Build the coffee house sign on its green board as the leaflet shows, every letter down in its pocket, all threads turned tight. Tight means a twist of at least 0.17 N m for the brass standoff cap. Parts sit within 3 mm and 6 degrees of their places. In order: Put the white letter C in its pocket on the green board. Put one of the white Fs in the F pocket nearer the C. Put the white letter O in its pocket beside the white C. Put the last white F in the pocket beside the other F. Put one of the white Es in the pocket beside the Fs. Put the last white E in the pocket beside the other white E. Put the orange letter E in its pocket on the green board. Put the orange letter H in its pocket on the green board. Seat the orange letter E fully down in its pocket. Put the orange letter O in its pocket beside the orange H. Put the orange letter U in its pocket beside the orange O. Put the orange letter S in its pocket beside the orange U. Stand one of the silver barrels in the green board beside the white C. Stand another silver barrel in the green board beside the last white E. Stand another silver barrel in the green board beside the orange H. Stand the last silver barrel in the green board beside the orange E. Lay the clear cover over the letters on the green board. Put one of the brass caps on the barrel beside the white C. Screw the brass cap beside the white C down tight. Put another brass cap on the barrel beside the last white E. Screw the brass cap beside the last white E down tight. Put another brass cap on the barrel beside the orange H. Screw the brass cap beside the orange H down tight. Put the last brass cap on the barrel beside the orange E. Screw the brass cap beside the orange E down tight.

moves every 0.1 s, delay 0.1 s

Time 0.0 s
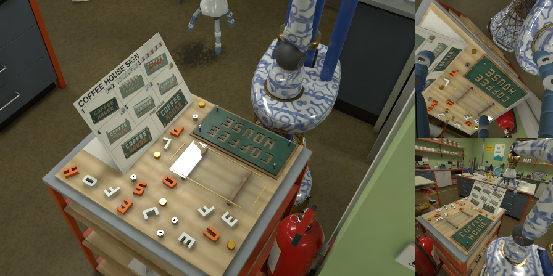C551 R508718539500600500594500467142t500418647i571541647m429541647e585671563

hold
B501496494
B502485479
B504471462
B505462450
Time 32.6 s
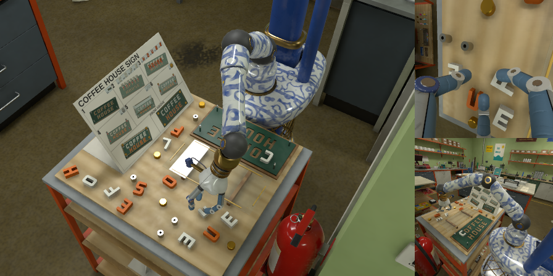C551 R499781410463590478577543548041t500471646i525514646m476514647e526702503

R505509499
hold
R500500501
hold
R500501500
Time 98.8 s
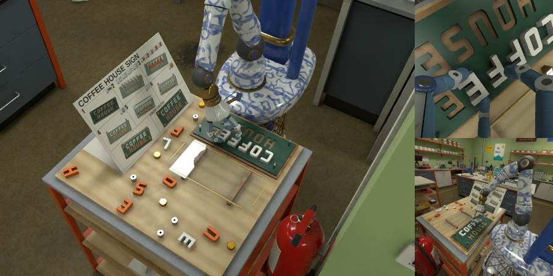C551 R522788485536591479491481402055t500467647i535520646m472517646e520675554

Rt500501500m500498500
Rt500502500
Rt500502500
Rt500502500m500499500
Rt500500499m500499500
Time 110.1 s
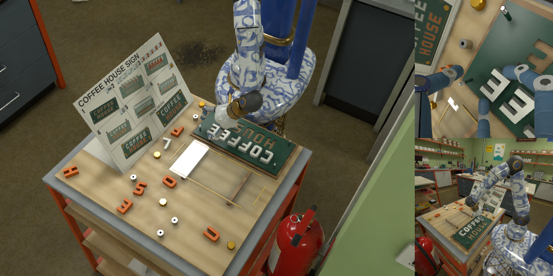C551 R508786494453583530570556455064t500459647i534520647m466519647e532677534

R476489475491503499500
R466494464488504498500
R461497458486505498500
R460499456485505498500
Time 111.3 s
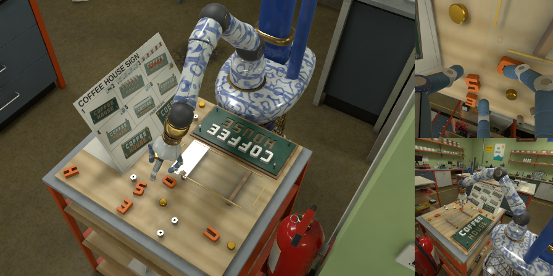C551 R462781442468594489559510420065t500459647i535520647m465520647e509692522

R458500455485506495500
R460500456485505495500
R463501460486505496500
R469503468489504497500
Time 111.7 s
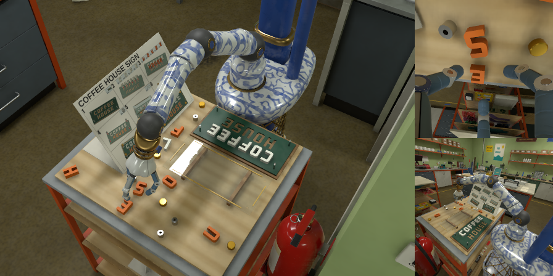C551 R445781422475593472552489415065t500459647i535520647m465520647e497709513

R480508478492503498500
R489508487495501499500
hold
R499501498499500500500
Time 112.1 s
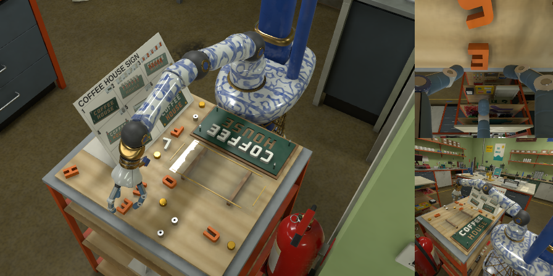C551 R437784414477591465549479415065t500459647i535520647m465520647e493725506

hold
hold
R498508503
R497516506499501500500
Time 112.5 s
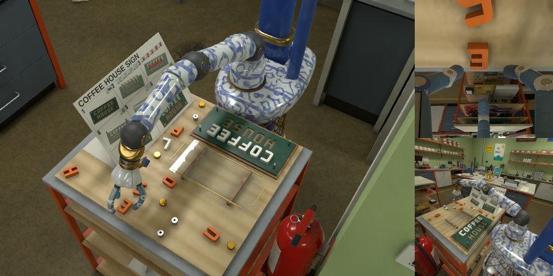C551 R437784414477591464548479415065t500459647i535520647m465520647e493726506

R498517505
R499514502
R500508500
hold
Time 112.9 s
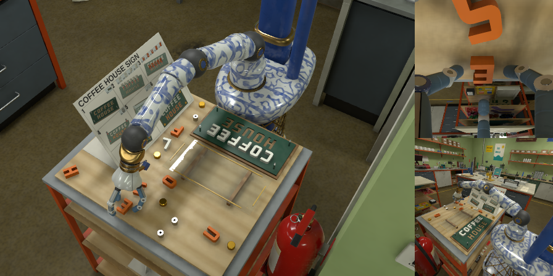C551 R436791415477590464548478415065t500459647i535520647m465520647e492725508

hold
Rt500510500i491495500
Rt500516501i490495501
Rt500516500i490495501
Rt500511500i489494500
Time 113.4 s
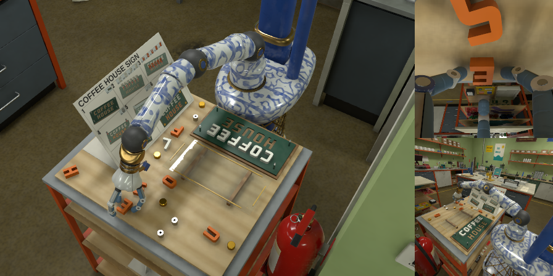C551 R436791415477590464548478415055t500468647i529517647m465520647e492725508

Rt500506499i492495499
hold
Ri496498499
Rt500503499i495496499
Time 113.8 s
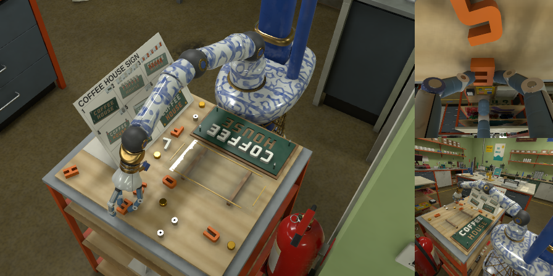C551 R436791415477590464548478415041t500478647i520512647m465520647e492725508

Rt500504499i494495498
Rt500505498i494494497
Rt500506498i494493496
Ri494492496
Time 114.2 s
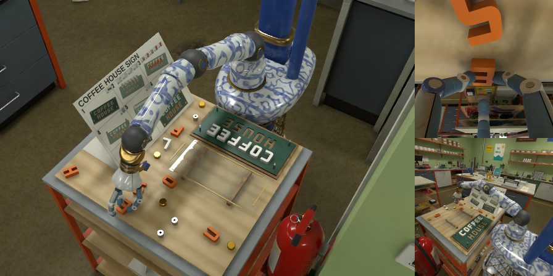C551 R436791415477590464548478415040t500478647i518512647m465520647e492725508

R500498500
R501491500
R505482501500499500500
R520479502501497500500
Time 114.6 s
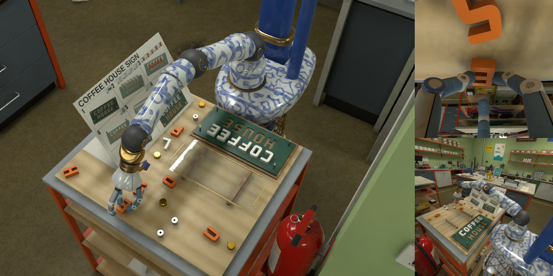C551 R436790415477590464548478415039t500478647i518511647m465520647e492725508

R535481504501495500500
R549485506501493500500
R556490507501491500500
R558493507501491499500
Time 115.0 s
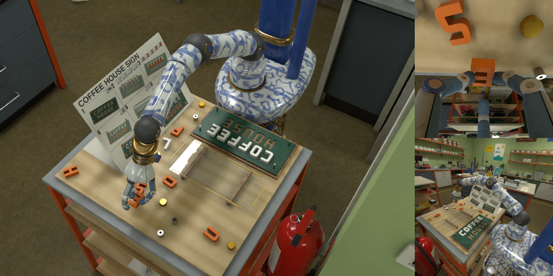C551 R450782417479591463554479418039t500478647i518511647m465520647e497710513

R558494507501491499500
R559494506501491499500e516476512
R559494506501491499500e516480511
R558494507501491499500e519482509
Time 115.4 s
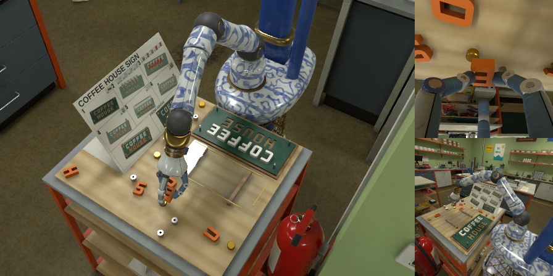C551 R476779420484591461564480426039t500478647i518511647m465520647e505697519

R559493506501490499500e520483508
R559493506501490499500
R558494506500491499500
R558494506500491499500
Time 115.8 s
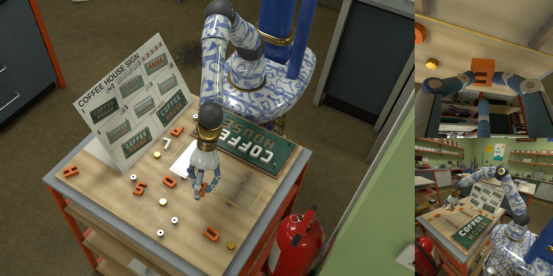C551 R501776422490591460574480436039t500478647i518511647m465520647e514689523

R558494506500491499500
R559494506500491499500
R557494506500491500500
R552494506500492500500
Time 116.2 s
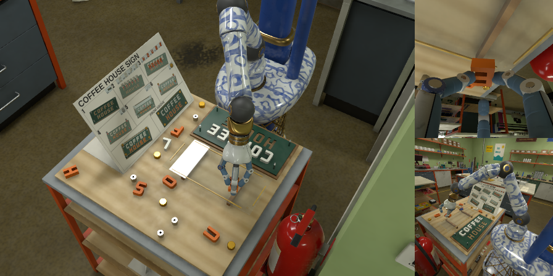C551 R527774425496591458582479446039t500478647i518511647m465520647e523683526

R546494505500493500500
R535496504500494500500
R523498502500496499500
R511499501
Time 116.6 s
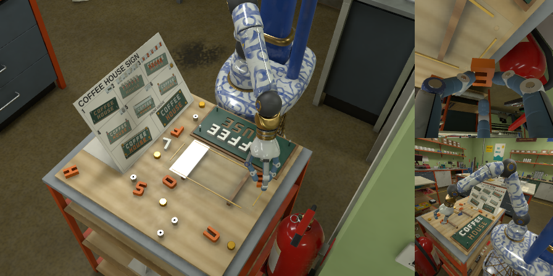C551 R548771428500590457587479455039t500478647i518511647m465520647e530681527

hold
hold
R500499500
B500499500
B500492500
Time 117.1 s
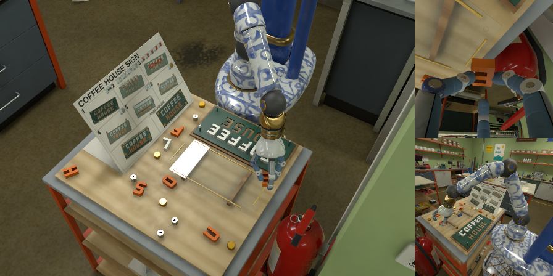C551 R550771428501590457588479457039t500478647i518511647m465520647e530681527

B500480500
B499467500
B499457500
B499453500
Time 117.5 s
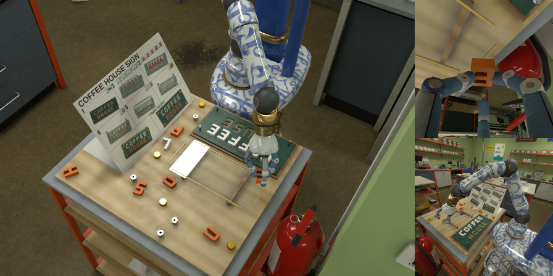C551 R544771432501591458588479457039t500478647i518511647m465520647e523681532

B500454500
R500500500 B500460500
B500471501
B499485501
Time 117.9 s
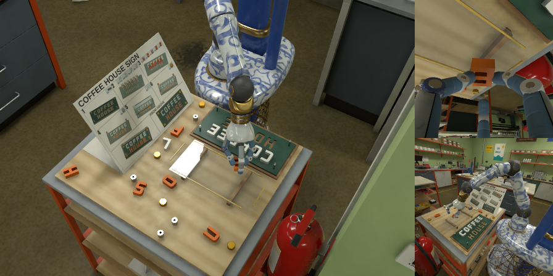C551 R527771443501590457588478457039t500478647i518511647m465520647e507681542

hold
B500499499
B500498500
B500497500
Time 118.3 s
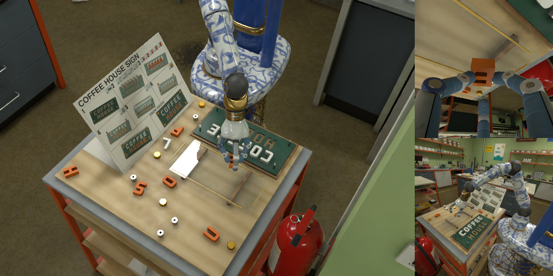C551 R525771445501590457588479457039t500478647i518511647m465520647e504681544

B500496500
B500496500
B500495500
B500494500
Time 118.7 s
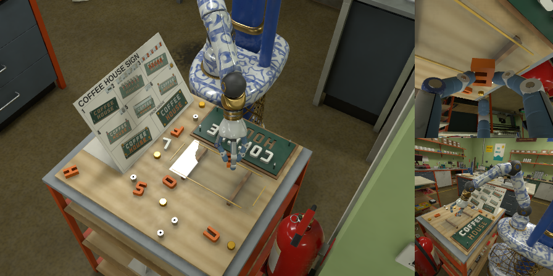C551 R523771446501590457588478457039t500478647i518511647m465520647e503681545

B500493500
B500492500
B500492500
B500491500
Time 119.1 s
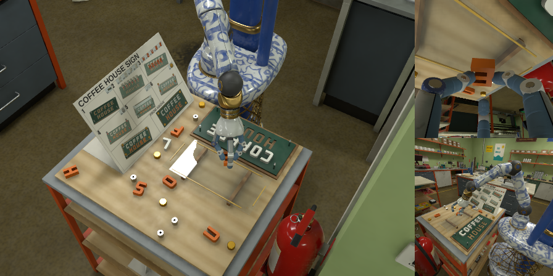C551 R520771448501590457588478457039t500478647i518511647m465520647e500681547

B500491500
B500490500
B500490500
B500489500
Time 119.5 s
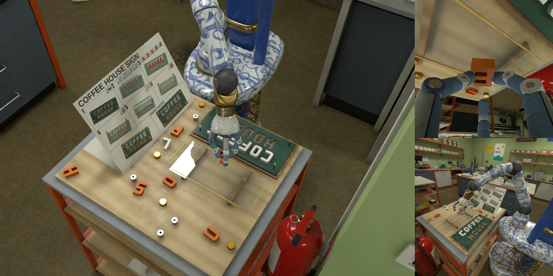C551 R517771450501590457588479457039t500478647i518511647m465520647e497681549

B500489500
B499489500
B499490500
B500490500
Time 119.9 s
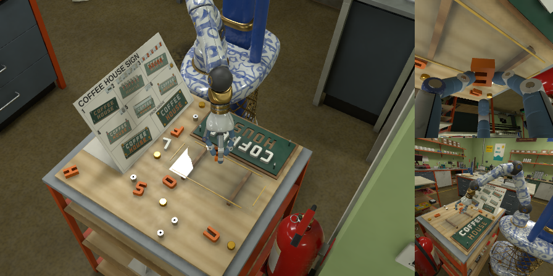C551 R513771453501590457588478457039t500478647i518511647m465520647e493681552

B500489500
B500489500
B500490500
B500491500
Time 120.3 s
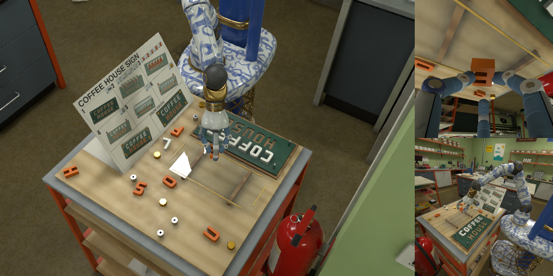C551 R509771455501590457588478457039t500478647i518511647m465520647e489681554

B500491500
B500491500
B500492500
B500493500
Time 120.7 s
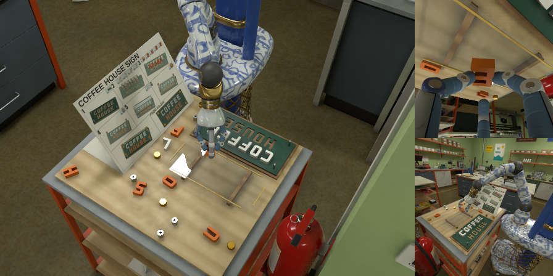C551 R506771457501590457588478457039t500478647i518511647m465520647e486681556

B500493500
B500494500
B500495500
B500496500
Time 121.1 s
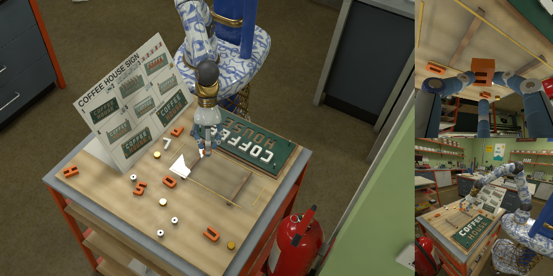C551 R503771459501590457588478457039t500478647i518511647m465520647e483681558

B500497500
B500498500
B500498500
hold
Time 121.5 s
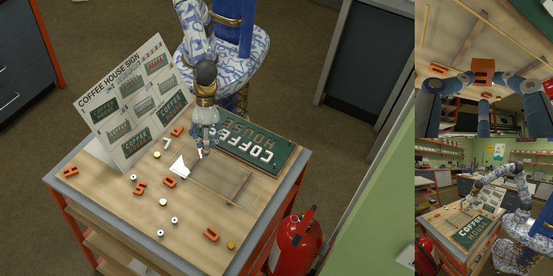C551 R502771460501590457588478457039t500478647i518511647m465520647e482681559

hold
hold
hold
hold
